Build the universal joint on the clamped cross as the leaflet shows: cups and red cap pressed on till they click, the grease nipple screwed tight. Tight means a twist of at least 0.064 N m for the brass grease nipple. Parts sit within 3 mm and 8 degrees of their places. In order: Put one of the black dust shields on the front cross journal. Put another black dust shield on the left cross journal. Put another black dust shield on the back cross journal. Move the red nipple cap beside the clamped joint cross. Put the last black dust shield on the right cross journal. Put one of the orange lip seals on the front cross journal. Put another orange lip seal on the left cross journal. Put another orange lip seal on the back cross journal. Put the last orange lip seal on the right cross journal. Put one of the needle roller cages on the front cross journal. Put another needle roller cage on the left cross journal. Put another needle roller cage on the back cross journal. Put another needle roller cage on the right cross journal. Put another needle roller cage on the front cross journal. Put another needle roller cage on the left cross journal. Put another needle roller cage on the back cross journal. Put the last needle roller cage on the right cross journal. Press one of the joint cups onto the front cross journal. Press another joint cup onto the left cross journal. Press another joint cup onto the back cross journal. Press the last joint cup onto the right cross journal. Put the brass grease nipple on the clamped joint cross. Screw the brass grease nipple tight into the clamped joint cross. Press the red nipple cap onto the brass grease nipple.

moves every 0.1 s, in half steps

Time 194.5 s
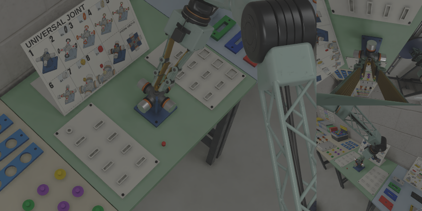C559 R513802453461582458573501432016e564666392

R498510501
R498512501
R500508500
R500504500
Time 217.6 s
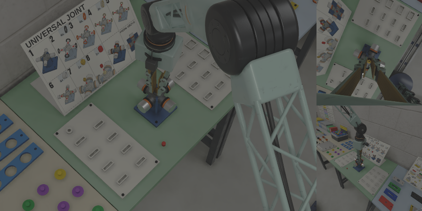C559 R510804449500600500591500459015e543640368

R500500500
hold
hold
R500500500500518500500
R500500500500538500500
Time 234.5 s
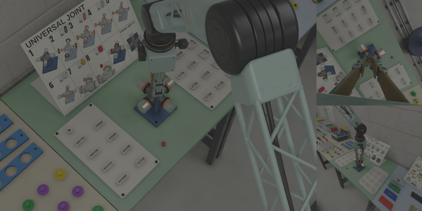C559 R509804449500600500522500402025e543640369

R500500500500418500500
R500500500500418500500
R500500500500418500500
R500500500502422499500
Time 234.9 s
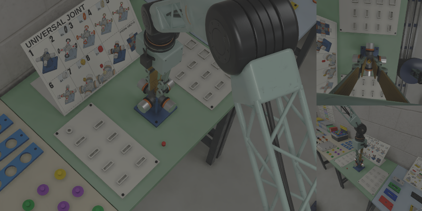C559 R509804449500600500573500432025e543640369

R500500500502440499500
R500500500500462500488
R500500500500482500500
hold
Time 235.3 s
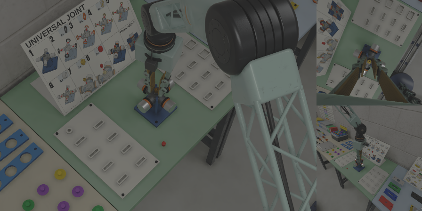C559 R509804449500600500591500458024e543640369

R500500500500500500500
hold
R500498500
hold
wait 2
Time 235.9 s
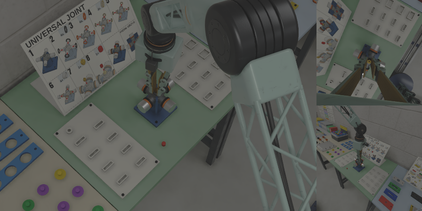C559 R510804449500600500591500459014e543640369

hold
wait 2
R500496500500518500500
R500496500500538500500
R500498500500560500500
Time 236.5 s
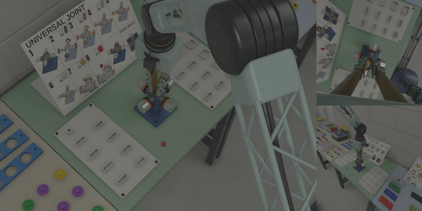C559 R510804449500600500582500443015e543640368

R500498500500574500500
R500500500500580500500
R500498500500582500500
R500498500500584500500
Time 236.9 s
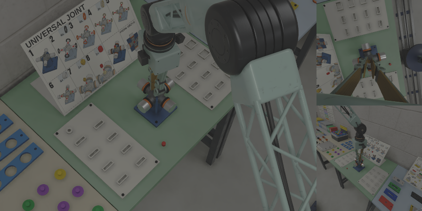C559 R510804449500600500537500407014e543640368

R500498500500584500500
R500500500500584500500
R500500500501582502500
R500500500501582502500
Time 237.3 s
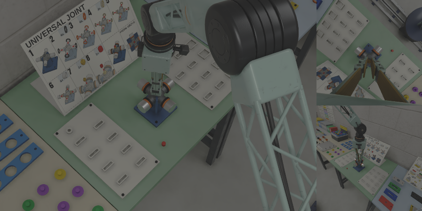C559 R510804449500600500484500401014e543639368

R500500500500582500500
R498500501500584500500
R500498500500584500500
R500498500500582500500
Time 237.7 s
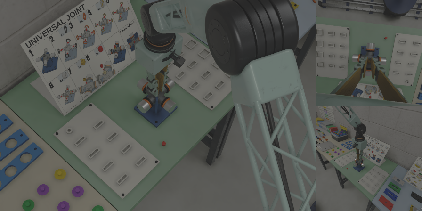C559 R510804449500600500425500434015e543639368

R500500500498582501500
R500500500501582502500
R500500500501584502500
R500498500500584500500
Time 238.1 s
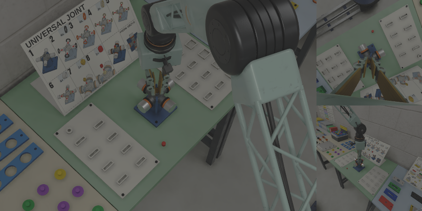C559 R510804449500600500401500489015e543639368

R500498500500582500500
R500500500500582500500
R500500500500582500500
R500500500498582501500
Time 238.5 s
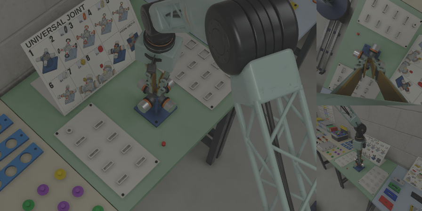C559 R509804449500600500412500547014e543639368

R500500500500582500500
R500500500500584500500
R500500500500584500500
R500500500500580500500
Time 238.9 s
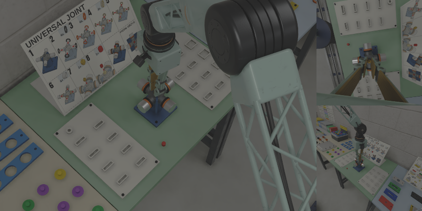C559 R510804449500600500455500589015e543640369

R500500500500564500500
R500500500500544500500
R500500500501522502500
R500500500501508502500
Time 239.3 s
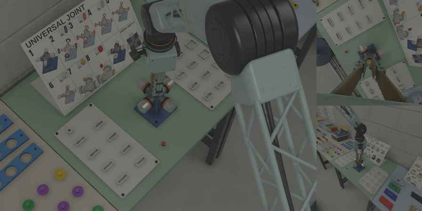C559 R510804449500600500481500598016e543640369

hold
R500500500499500498500
hold
hold
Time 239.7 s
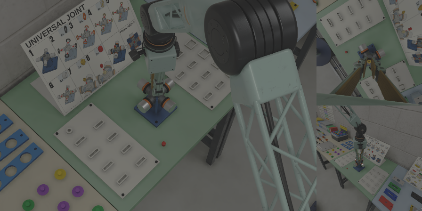C559 R509804449501600500481500598016e542640368

R500500500501500502515
R500500500500500500511
hold
hold
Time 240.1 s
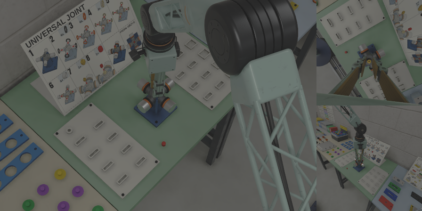C559 R509804449500600500481500598027e543640368

hold
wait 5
R502486499
R503472495
R506464477
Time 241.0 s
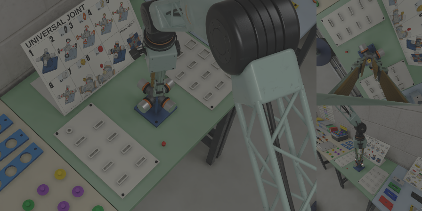C559 R510801448500600500481500598027e543638367

R509472453
R513492427
R518516409
R518548402
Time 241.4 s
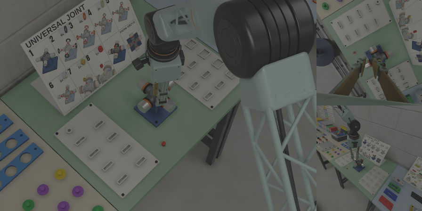C559 R512800435500600501481499598027e544629360

R517568407
R515582420
R513586435
R509578455
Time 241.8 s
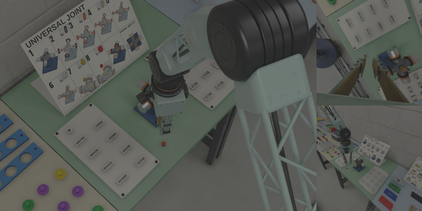C559 R516816418500600501481499598027e541631360

R506568471
R503550484498500501500
R502534493
R501516497
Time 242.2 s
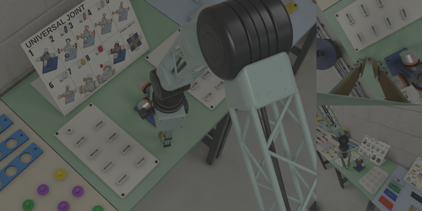C559 R516827414500600500481500598027e539637365

hold
hold
hold
hold
